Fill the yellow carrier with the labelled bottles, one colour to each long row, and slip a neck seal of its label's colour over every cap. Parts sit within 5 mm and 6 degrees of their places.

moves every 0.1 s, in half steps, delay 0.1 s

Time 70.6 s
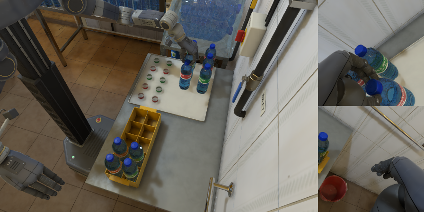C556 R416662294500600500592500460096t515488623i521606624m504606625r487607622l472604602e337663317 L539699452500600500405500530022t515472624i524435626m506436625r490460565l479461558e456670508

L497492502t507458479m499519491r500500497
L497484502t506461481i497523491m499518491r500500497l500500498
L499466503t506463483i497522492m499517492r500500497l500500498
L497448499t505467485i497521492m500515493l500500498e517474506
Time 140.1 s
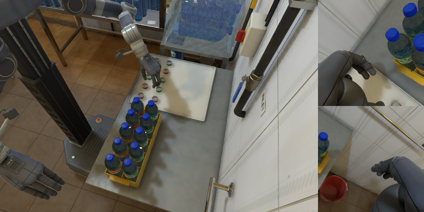C556 R416661294500600500592500460096t515488623i521606624m504606625r487607622l472604602e337663317 L492700419500600500424500566050t515486625i524421626m506420625r490460566l478461559e457668511

L515596530500492500500e451534515
L509594520500494500500e461528504
L504586511e468526497
L501572506499498498500e475522493
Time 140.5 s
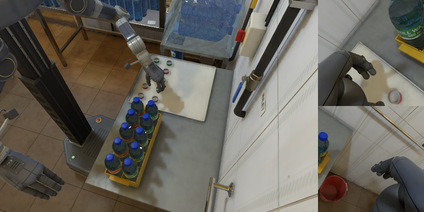C556 R416661294500600500592500460096t515488623i521606624m504606625r487607622l472604602e337663317 L496721425499600500420499560050t515486625i524421626m506420625r490460566l478461559e445676515

L500558504
L499542503
L499528503
L498514501
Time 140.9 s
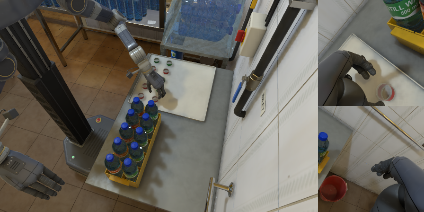C556 R416662294500600500592500460096t515488623i521606624m504606625r487607622l472604602e337663317 L496734426500600500419500559050t515486625i524421626m506420625r490460566l478461559e441680513

hold
hold
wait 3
L501498502
hold
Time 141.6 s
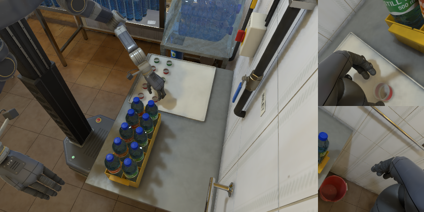C556 R416662294500600500592500460096t515488623i521606624m504606625r487607622l472604602e337663317 L496736426500600500419500559050t515486625i524421626m506420625r490460566l478461559e440680513

L498498501
hold
hold
L497508502
L495516503
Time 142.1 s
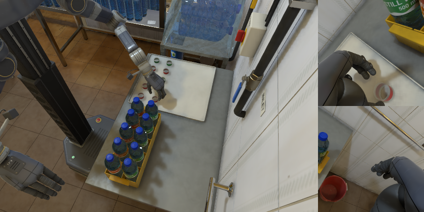C556 R416662294500600500592500460096t515488623i521606624m504606625r487607622l472604602e337663317 L496736426500600500419500559050t515486625i524421626m506420625r490460566l478461559e440680513

L495526503
L498532504t500495500i500505500m500504500
L498528501t500489500i500506500m500511500
L499518503i500506500
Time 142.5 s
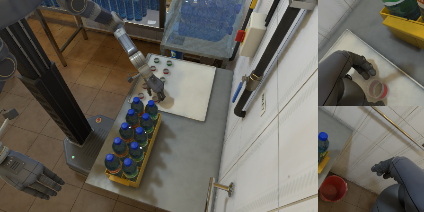C556 R416662294500600500592500460096t515488623i521606624m504606625r487607622l472604602e337663317 L496742426500600500420500559045t515483625i524424626m506423625r490460566l478461559e438682512

L498508501t500495500i500507500m500505500
Lt500497499i500504499m500502499
Lt501488497i499508498m500506498r500500498l501500498
L499498503t502479494i498511497m499510497r500500497
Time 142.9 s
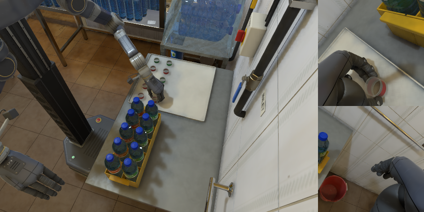C556 R416662294500600500592500460096t515488623i521606624m504606625r487607622l472604602e337663317 L496744426500600500420500559030t515476624i524430625m506431625r490460566l478461559e438683511

L499486503t502481495l501500497
L499468503t502483496m500507498r500500497
L498446501t501486496i499509498m500505498r500500497l501500498
L497426499t501488497i500507498l500500498e525476511
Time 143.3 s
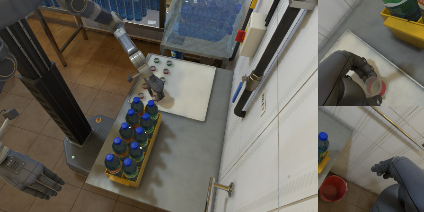C556 R416662294500600500592500460096t515488623i521606624m504606625r487607622l472604602e337663317 L496739426500600500419500559027t515474624i523431625m506433625r490460562l479460556e438682512

L495408496t501491498i500506499m500503499r500500497l500500498e536470509
L495398491500502500500t501493498i499505499m500502499l500500498
L491396484501504502500t501493499r500499497l500499498
L488398475501508502500t501494499i499505499m500502500l500499498
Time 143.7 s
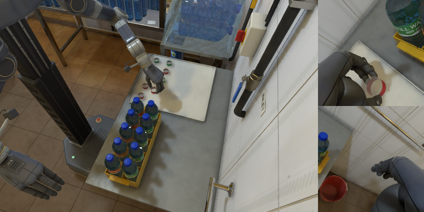C556 R416662294500600500592500460096t515488623i521606624m504606625r487607622l472604602e337663317 L495719424500600500420500560028t515475624i524430625m506433624r490460559l479460554e445677514

L483402463500510500500t501492498m500503499e562462476
L477408453500510500500t501491498i500506499r500499499l500499499e567458464
L472418440500514500500t501492498l500499499e568460449
L470430427500516500500r500499499e564462435
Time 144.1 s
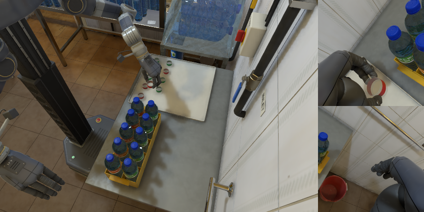C556 R416661294500600500592500460096t515488623i521606624m504606625r487607622l472604602e337663317 L491697415500600500425500566028t515475624i524431625m506433624r490458557l478459552e457669509

L466446418500518500500e558466425
L462458411500520500500e551468417
L459472406500520500500e541476416
L458484404498522501500e531478413
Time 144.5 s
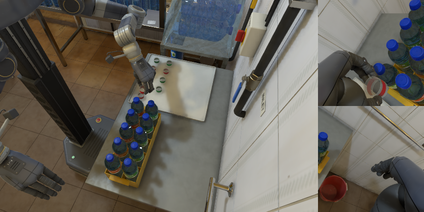C556 R416662294500600500592500460096t515488623i521606624m504606625r487607622l472604602e337663317 L484686396500600501435499576028t515475624i524431625m506433624r490458556l478458551e471661493

L458492404498522501500e520482415
L458496404499522498500e513482411
L458500404499522498500e507484413
L458500404497522499500e498486413
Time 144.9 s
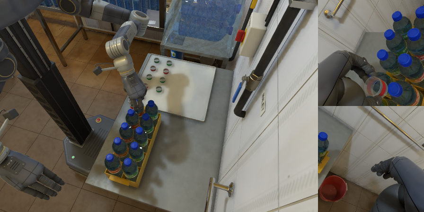C556 R416662294500600500592500460096t515488623i521606624m504606625r487607622l472604602e337663317 L475685373500600501449499586028t515475624i524431625m506433624r490458556l478458551e476656473

L459498406497522499500e492484414
L459498406497520499500e487482413
L458498404498520501500e480484414
L459498406498522501500e473482414
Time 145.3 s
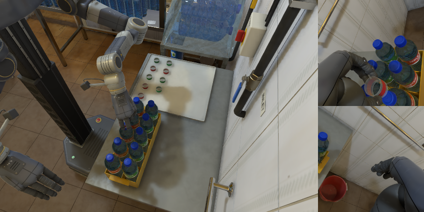C556 R416662294500600500592500460096t515488623i521606624m504606625r487607622l472604602e337663317 L465685351500600501463499593028t515475624i524431625m506433624r490458556l478458551e475652453

L461498409497522499500e469480419
L465500416497520499500e466480425
L472500431497516499500
L478498446497512499500
